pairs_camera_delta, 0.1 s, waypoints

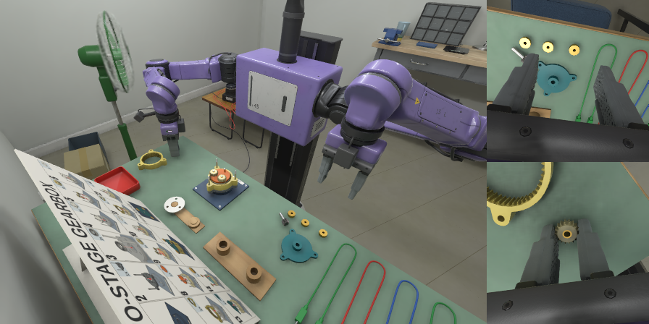R -238 -41 794, -3 77 64, -23 -63 74, 23. L 207 47 499, -3 77 64, 75 44 -49, 60. Camera 501, 3 -77 -64

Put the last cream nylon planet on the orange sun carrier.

R: position x=+1 y=-15 z=-13 rotation rx=+0.3 ry=+0.0 rz=+0.2 grip=-23 | L: position x=-1 y=-1 z=+0 rotation rx=+0.0 ry=+0.2 rz=+0.2
